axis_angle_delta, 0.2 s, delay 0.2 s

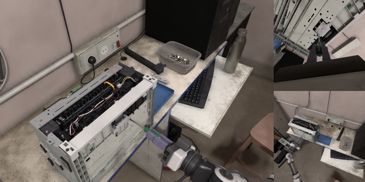R 751 149 945, 100 -8 4, 5 82 58, 15. Camera 543 493 1521, 44 -57 -70, -80 -60 -1

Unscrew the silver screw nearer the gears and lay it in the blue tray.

position: 0.2 -0.5 0.1; rotation: -1.00 0.03 0.00 54.5; gripper: 0.0
